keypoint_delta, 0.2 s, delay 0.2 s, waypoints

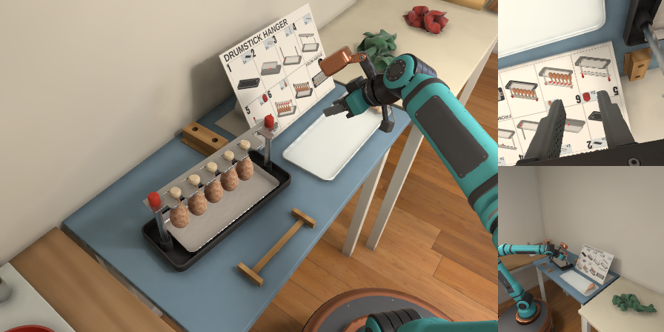R 215 636 803, -54 71 46, -66 -1 -75, 35. Camera 838, 0 73 69, 100 0 0

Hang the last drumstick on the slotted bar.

R550520537511502505506502510
